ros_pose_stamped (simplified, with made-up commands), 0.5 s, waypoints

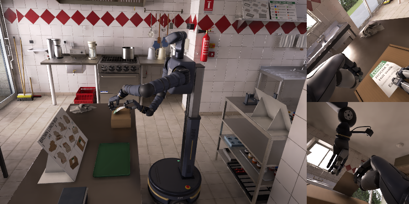R 483 19 1015, 98 7 -19, 20 -13 97, 0, tips 15 45 122, 21 54 124, 4 55 125, -12 52 120, -27 54 109. L 571 77 1023, 8 -5 -100, -93 37 -9, 0, tips 15 -43 123, 22 -52 126, 4 -51 125, -13 -51 122, -28 -53 110. Base. Camera 461 1686 1740, -12 -92 -38, -99 11 3
right_pose: {position: {x: 0.4828, y: 0.0192, z: 1.0149}, orientation: {x: 0.566, y: 0.526, z: 0.496, w: 0.396}}
right_gripper: {position: 0.0000}
right_thumb: {thumb_x: 0.0154, thumb_y: 0.0445, thumb_z: 0.1222}
right_index: {index_x: 0.0209, index_y: 0.0540, index_z: 0.1245}
right_middle: {middle_x: 0.0043, middle_y: 0.0550, middle_z: 0.1248}
right_ring: {ring_x: -0.0121, ring_y: 0.0522, ring_z: 0.1202}
right_little: {little_x: -0.0270, little_y: 0.0535, little_z: 0.1093}
left_pose: {position: {x: 0.5706, y: 0.0772, z: 1.0228}, orientation: {x: -0.561, y: 0.827, z: -0.042, w: 0.017}}
left_gripper: {position: 0.0000}
left_thumb: {thumb_x: 0.0146, thumb_y: -0.0429, thumb_z: 0.1234}
left_index: {index_x: 0.0217, index_y: -0.0523, index_z: 0.1258}
left_middle: {middle_x: 0.0039, middle_y: -0.0508, middle_z: 0.1252}
left_ring: {ring_x: -0.0126, ring_y: -0.0514, ring_z: 0.1219}
left_little: {little_x: -0.0277, little_y: -0.0534, little_z: 0.1096}
base: {forward: 0.0000, left: 0.0000, turn_left: 0.000}

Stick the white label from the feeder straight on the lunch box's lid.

right_pose: {position: {x: 0.4714, y: 0.0180, z: 0.9908}, orientation: {x: 0.600, y: 0.549, z: 0.456, w: 0.362}}
right_thumb: {thumb_x: 0.0171, thumb_y: 0.0613, thumb_z: 0.1142}
right_index: {index_x: 0.0195, index_y: 0.0401, index_z: 0.1182}
right_middle: {middle_x: 0.0044, middle_y: 0.0474, middle_z: 0.1211}
right_ring: {ring_x: -0.0121, ring_y: 0.0520, ring_z: 0.1201}
right_little: {little_x: -0.0271, little_y: 0.0535, little_z: 0.1093}
left_pose: {position: {x: 0.5563, y: 0.0339, z: 1.0097}, orientation: {x: -0.682, y: 0.728, z: 0.047, w: -0.053}}
left_thumb: {thumb_x: 0.0146, thumb_y: -0.0453, thumb_z: 0.1229}
left_index: {index_x: 0.0214, index_y: -0.0496, index_z: 0.1247}
left_middle: {middle_x: 0.0040, middle_y: -0.0512, middle_z: 0.1252}
left_ring: {ring_x: -0.0126, ring_y: -0.0513, ring_z: 0.1219}
left_little: {little_x: -0.0278, little_y: -0.0533, little_z: 0.1096}
base: {forward: 0.0000, left: 0.0000, turn_left: -0.001}
